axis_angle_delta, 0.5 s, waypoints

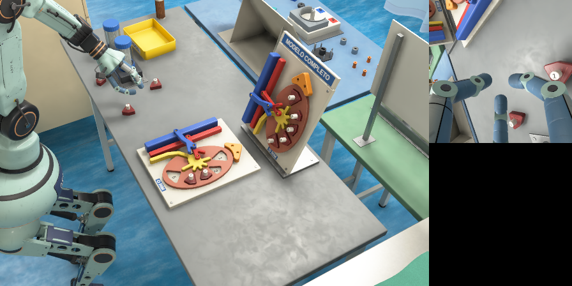R 335 121 108, 62 -34 -70, -43 61 -67, 25, tips 0 -21 147, 18 10 146, -17 11 146. Base. Camera 344 -1094 1104, 14 67 -73, 98 -20 0

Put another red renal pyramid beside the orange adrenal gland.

position: -5.9 1.6 -4.4; rotation: -0.66 0.75 -0.01 12.8; gripper: 2.6; thumb: 0.0 -0.1 0.0; index: 0.0 0.0 0.0; middle: 0.0 0.0 0.0
